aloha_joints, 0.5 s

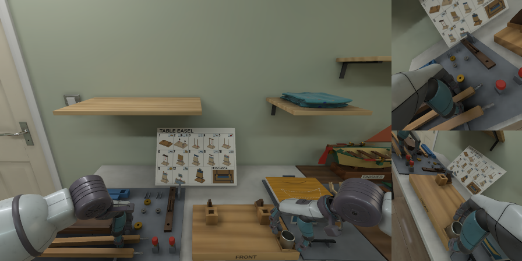R joints 83 72 -61 118 68 -52 16, 670 -296 872, 1 2 -100, 86 51 2, 54, tips 21 21 153, 34 95 155, 9 96 155. L joints 83 57 -60 115 49 -80 56, 696 250 836, -16 -1 -99, -99 -4 16, 26, tips 21 -35 154, 30 -81 155, 6 -81 155. Torso joints 397. Base. Head 0 20. Camera 242 0 1389, 94 0 -34, 0 -100 0
[1.446, 0.993, -1.045, 2.013, 0.852, -1.392, 0.970, 0.22, 0.021, -0.035, 0.154, 0.030, -0.081, 0.155, 0.006, -0.081, 0.155, 1.457, 1.250, -1.069, 2.056, 1.195, -0.912, 0.277, 0.45, 0.021, 0.021, 0.153, 0.034, 0.095, 0.155, 0.009, 0.096, 0.155, 0.397, 0.000, 0.000, 0.000, 0.001, 0.350]

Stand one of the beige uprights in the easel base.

[1.446, 0.993, -1.044, 2.013, 0.852, -1.392, 0.970, 0.10, 0.021, -0.040, 0.154, 0.030, -0.075, 0.155, 0.006, -0.072, 0.155, 1.457, 1.250, -1.069, 2.055, 1.195, -0.912, 0.276, 0.45, 0.021, 0.021, 0.153, 0.034, 0.095, 0.155, 0.009, 0.096, 0.155, 0.398, 0.000, 0.000, 0.000, -0.002, 0.351]
